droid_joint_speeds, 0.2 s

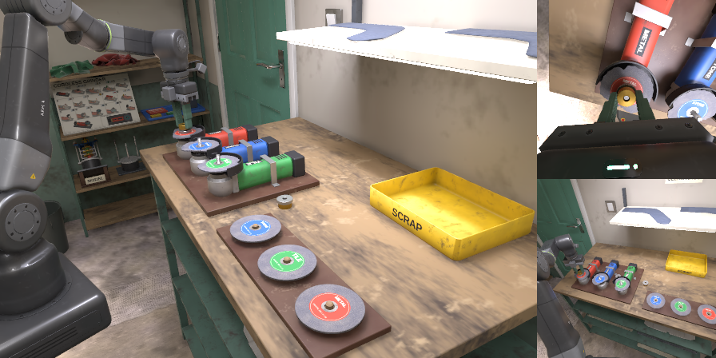R joints -23 36 68 0 76 -162, 593 156 124, 0 0 -100, 8 -100 0, 30. Torso joints 360. Base. Camera -54 -884 474, 62 67 -42, 71 -70 -7

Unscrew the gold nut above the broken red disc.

[0.00, 0.00, 0.00, 0.00, 0.00, -0.23, 0.99, 0.000, 0.000, 0.000, 0.00]
